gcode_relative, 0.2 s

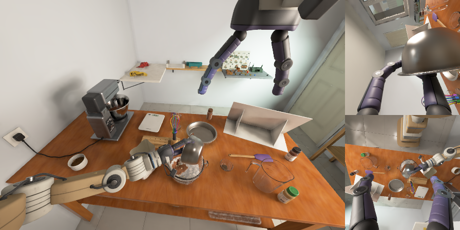R 334 -125 614, 0 0 -100, 0 100 0, 126, tips 0 -74 146, 0 74 147. L 450 -68 309, 48 -88 4, 19 6 -98, 0, tips 0 8 144, 0 -5 145. Base. Head 1 38. Camera 102 3 726, 79 2 -62, 3 -100 0

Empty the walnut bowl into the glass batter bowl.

T2 G91 G1 X5.2 Y9.5 Z-1.5 A-6.2 B2.4 C2.7 S0.0
